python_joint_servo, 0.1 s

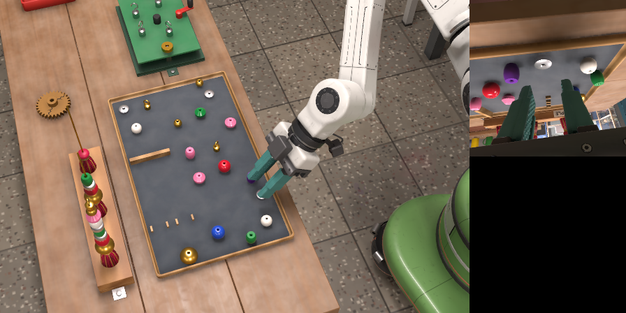R joints 98 107 -142 147 -5 -40 100, 652 -184 54, 64 -2 -77, 4 100 0, 34. Torso joints 388. Base. Camera 996 369 1095, -26 -50 -83, -89 46 0
arm.servo_j([1.704, 1.869, -2.477, 2.562, -0.092, -0.703, 1.748])
arm.gripper.move(0.034)
torso.move(0.388)
base.move(0.000, 0.000, 0.000)

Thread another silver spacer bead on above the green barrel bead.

arm.servo_j([1.700, 1.835, -2.493, 2.542, -0.107, -0.713, 1.737])
